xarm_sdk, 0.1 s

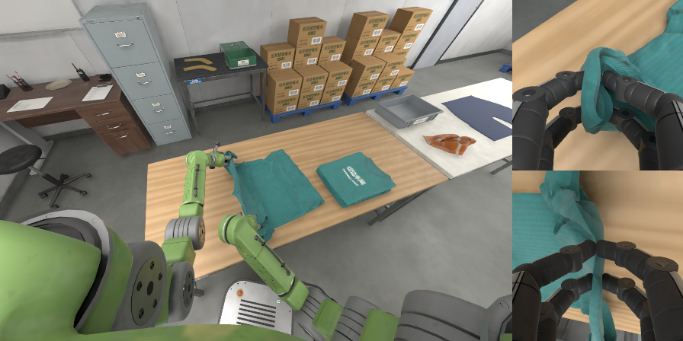R 362 85 932, 40 -3 -92, -45 86 -23, 0, tips 18 -7 144, 18 4 143, -18 8 144, -18 -8 145. L 705 284 937, 71 -19 -68, -26 -97 -1, 1, tips 18 10 145, 18 -7 143, -18 -9 144, -18 7 144. Base. Head 10 52. Camera 113 6 1639, 60 11 -79, 17 -98 -1
right.set_servo_cartesian([362.3, 85.3, 931.5, -166.1, 19.4, -147.8])
right.set_gripper_position(0)
right.move_thumb(18.5, -7.5, 144.2)
right.move_index(18.4, 4.1, 143.5)
right.move_middle(-18.4, 7.7, 144.1)
right.move_ring(-18.4, -7.7, 144.6)
left.set_servo_cartesian([705.5, 284.3, 936.7, -179.4, -46.8, -15.6])
left.set_gripper_position(5)
left.move_thumb(17.5, 9.8, 145.1)
left.move_index(18.4, -6.9, 143.2)
left.move_middle(-18.4, -8.6, 144.1)
left.move_ring(-18.4, 7.3, 143.6)
base.move(0.0, 0.0, 0.0)
head.move(10.0, 51.9)

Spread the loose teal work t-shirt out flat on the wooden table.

right.set_servo_cartesian([359.8, 89.1, 932.4, -165.9, 19.4, -147.7])
right.move_thumb(18.3, 14.3, 131.1)
right.move_index(18.4, -26.5, 122.4)
right.move_middle(-18.4, -24.2, 122.6)
right.move_ring(-18.4, 24.9, 122.9)
left.set_servo_cartesian([703.1, 288.2, 937.5, -179.8, -47.1, -15.3])
left.set_gripper_position(0)
left.move_thumb(18.7, -13.3, 131.7)
left.move_index(18.4, 22.7, 124.3)
left.move_middle(-18.4, 23.2, 123.7)
left.move_ring(-18.4, -23.5, 124.3)
base.move(-28.4, 43.2, -0.1)
head.move(10.2, 51.9)
